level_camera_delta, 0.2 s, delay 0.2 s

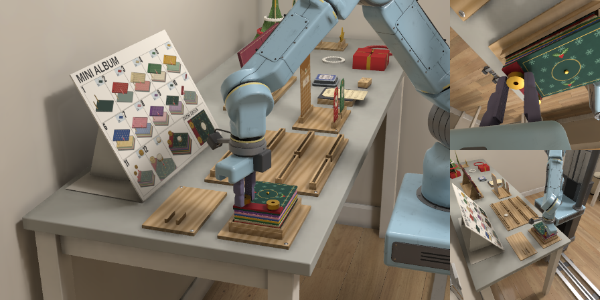R 31 613 1282, 0 100 0, 57 0 82, 23. Camera 683, -1 38 93, 100 2 0

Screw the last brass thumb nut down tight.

R506500491500597500494
